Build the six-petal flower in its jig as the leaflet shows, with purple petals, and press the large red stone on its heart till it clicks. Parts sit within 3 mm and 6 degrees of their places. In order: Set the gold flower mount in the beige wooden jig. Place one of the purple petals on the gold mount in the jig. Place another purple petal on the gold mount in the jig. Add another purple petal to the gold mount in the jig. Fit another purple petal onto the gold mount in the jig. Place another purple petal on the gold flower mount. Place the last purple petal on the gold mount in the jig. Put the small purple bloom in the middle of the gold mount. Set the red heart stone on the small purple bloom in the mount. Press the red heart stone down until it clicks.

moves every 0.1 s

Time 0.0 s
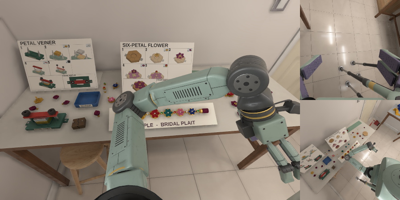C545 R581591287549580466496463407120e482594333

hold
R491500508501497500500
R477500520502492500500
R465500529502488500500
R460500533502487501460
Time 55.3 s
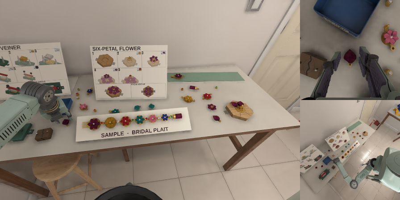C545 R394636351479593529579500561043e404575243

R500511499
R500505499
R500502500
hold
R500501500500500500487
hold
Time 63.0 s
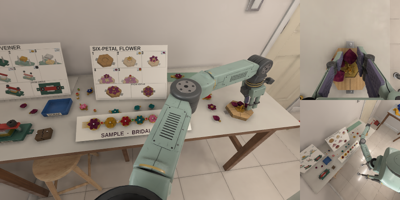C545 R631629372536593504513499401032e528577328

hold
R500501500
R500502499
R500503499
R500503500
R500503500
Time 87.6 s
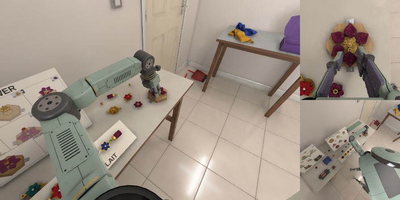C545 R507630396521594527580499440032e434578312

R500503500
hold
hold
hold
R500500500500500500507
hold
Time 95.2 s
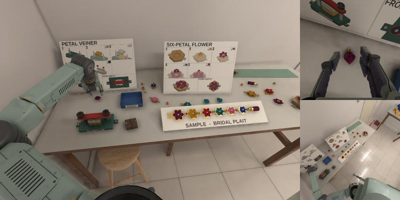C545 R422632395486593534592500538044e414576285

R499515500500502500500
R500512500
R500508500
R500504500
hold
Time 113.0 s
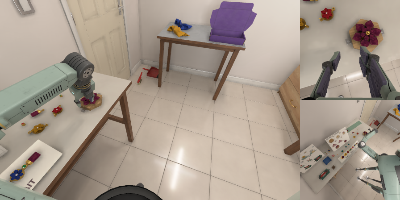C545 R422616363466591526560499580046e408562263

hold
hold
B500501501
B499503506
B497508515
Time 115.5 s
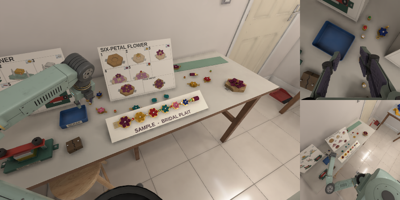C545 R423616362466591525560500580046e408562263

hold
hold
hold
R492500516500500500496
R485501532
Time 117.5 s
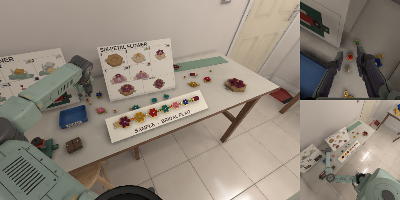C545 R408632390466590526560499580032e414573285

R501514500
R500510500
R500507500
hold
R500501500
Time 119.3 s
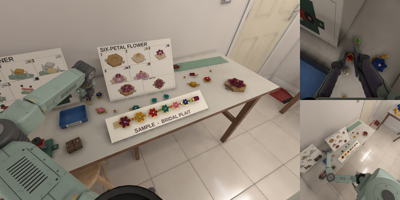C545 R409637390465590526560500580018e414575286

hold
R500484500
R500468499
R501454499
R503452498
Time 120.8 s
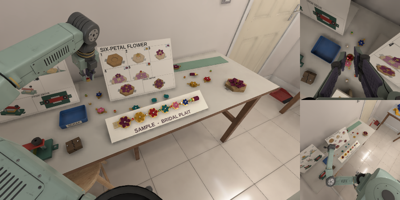C545 R428591378465590526560500580018e416550279

hold
hold
B500499499
B501497494
R501500500 B503492485
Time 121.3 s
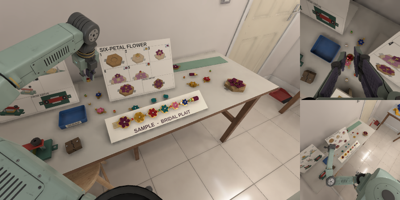C545 R428591378466590526560500580018e417550279

B505485473
B507479462
B509474452
B510469443
B511465436
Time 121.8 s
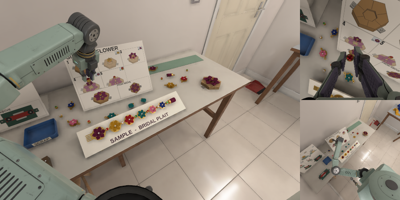C545 R429591378466590526560500580018e417550279

B512462431
B512460427
B513457422
B513458423
B513457422
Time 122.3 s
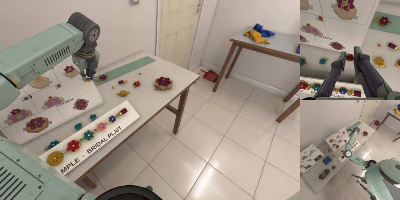C545 R429591378465590526560500580018e421550284

B512459425
R500499499501500500500 B511461429
B511464434
B510469443
B509474451
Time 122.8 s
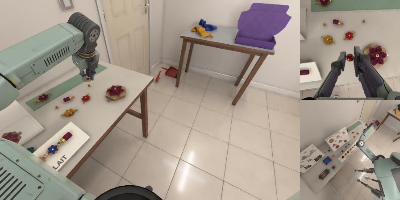C545 R429591377465590526559500580018e416550279

R499500500 B507479461
B505484471
B503491483
hold
hold
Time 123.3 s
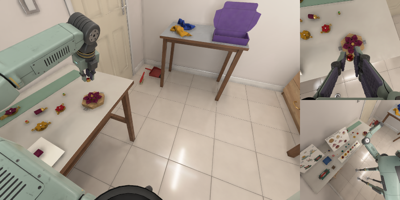C545 R428591378465590526559500580018e416550279

hold
hold
hold
R492504510500503500500
R484509521500506500500
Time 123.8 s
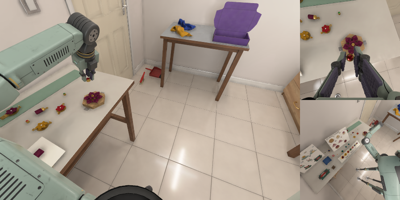C545 R428591378465590527560499580018e416550279

R481521525500508500500
R483532522500509500500
R487540516500510500500
R491544511500510500500
R494545506501509501500
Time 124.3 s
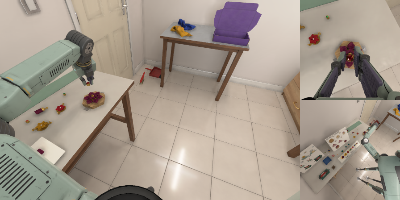C545 R419609389471590531573500569018e415561283

R497540503501508500500
R499531501500506500500
R500522500
R501511500500501500500
hold
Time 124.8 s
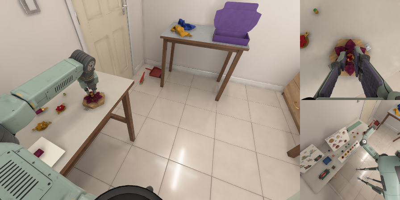C545 R419623390473590534578500562018e413569282

R500500499
hold
hold
R500501500
R499503500
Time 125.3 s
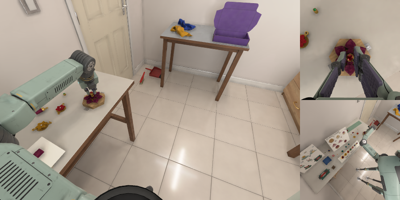C545 R419623390473590534578500562018e413569281

R499504500
R500505500
R500505500
R500505500
R500503500
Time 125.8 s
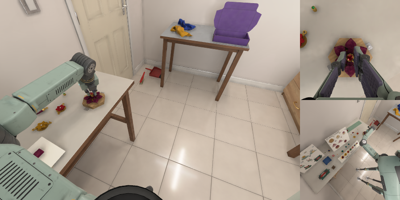C545 R419626390473590534578500562018e412570281

R500502500
hold
hold
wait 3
R499500500
hold
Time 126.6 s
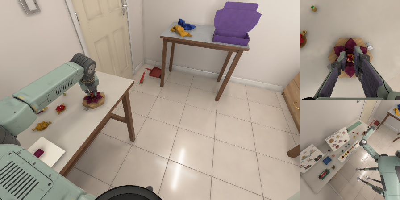C545 R418626390473590534578500562018e412570281

R499500499
hold
hold
hold
R500501500500500500510
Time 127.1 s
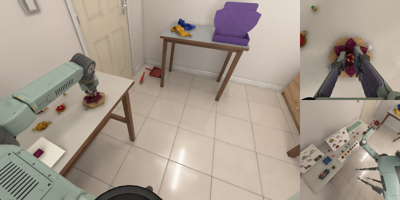C545 R418626390473590534578500562018e412570281

R500500500500500500506
hold
hold
R500499500
R500494500
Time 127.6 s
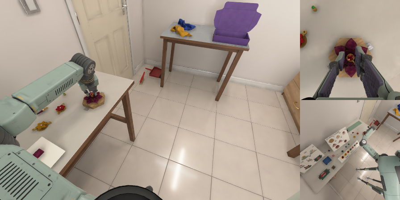C545 R418626390473590534578500562024e412570281

R500488500
R498488501
R496492503500500500476
R493496505
R491500506
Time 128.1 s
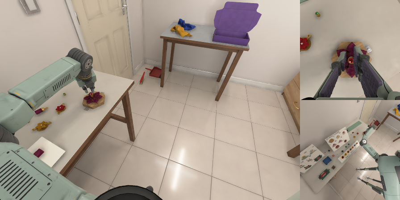C545 R416621391473590534579500562013e413568282

R494503504
R498504501
R500504500
R500503500
R500502500
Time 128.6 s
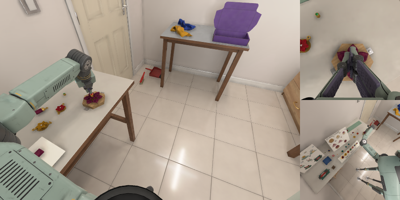C545 R415623392473590534579500562000e413569282

hold
R500502500
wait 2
R500504500
R500506500
R500508500
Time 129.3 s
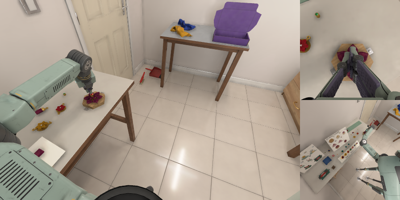C545 R415623392473590534579500562000e413569282

R500510500
R500511500
R500512500
R499512500
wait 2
R500506500
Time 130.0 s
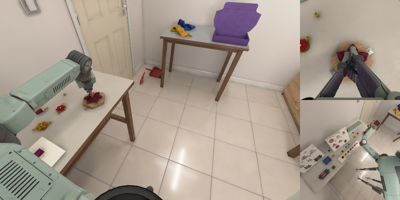C545 R415624392473590535579499562000e412570282

R500500500
R500492500
R500482500500500500540
R502471498500500500540
R504465495500500500540
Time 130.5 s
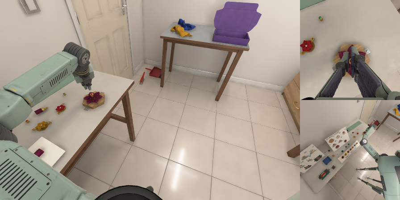C545 R416614391473590534579500562007e413566282

R505464493500500501540
R505465493500500500540
R504469494500500500540
R503477496499500500540
R502487498499500500540
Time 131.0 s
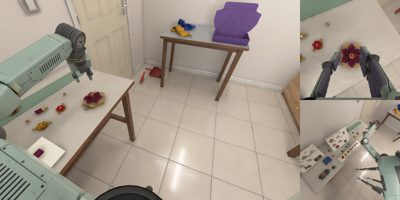C545 R418599388473590534579500562050e414557280

R501496500500500500540
R500500500500500500540
R500500500500500500540
R500500500500500500540
R500500500500500500538
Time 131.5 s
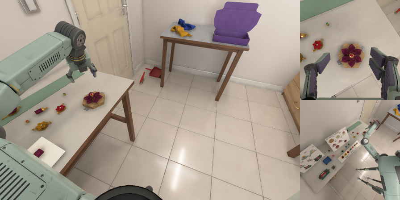C545 R418598388473590534579500562090e415556280

hold
hold
hold
hold
hold
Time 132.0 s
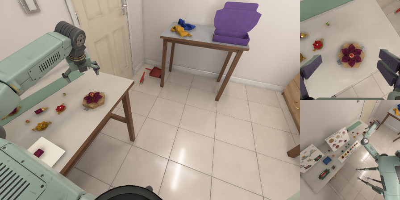C545 R418598388473590534579500562120e415556280

hold
hold
hold
hold
hold
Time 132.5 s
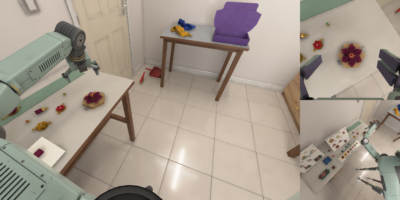C545 R418598388473590534579500562120e415556280

done
